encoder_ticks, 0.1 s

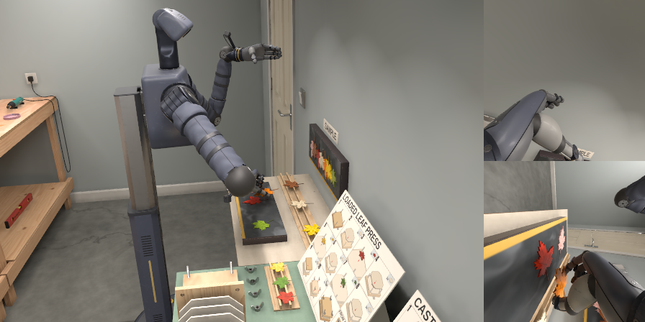R joints 40 48 -98 121 -24 -30 10, 377 -44 74, 75 13 -65, -16 99 1, 30, tips 15 16 125, 15 78 126, 6 44 71, -10 41 63, -22 40 57. L joints 30 33 23 131 77 -73 63, 463 224 579, 28 -94 -21, -93 -20 -32, 96, tips 15 12 123, 21 -106 124, 4 -106 125, -13 -107 122, -28 -104 102. Torso joints 855. Camera 45 -1626 857, 14 92 -37, 98 -17 -5
2501,2597,929,3420,1779,1703,2157,30,15,16,125,15,78,126,6,44,71,-10,41,63,-22,40,57,2389,2421,2307,3535,2929,1212,2768,96,15,12,123,21,-106,124,4,-106,125,-13,-107,122,-28,-104,102,855

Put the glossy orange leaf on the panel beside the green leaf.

2453,2704,939,3456,1665,1780,2213,26,15,18,124,15,76,125,6,44,71,-10,41,63,-21,40,57,2386,2420,2309,3536,2929,1212,2766,96,15,12,123,21,-106,124,4,-106,125,-13,-107,122,-28,-104,102,856
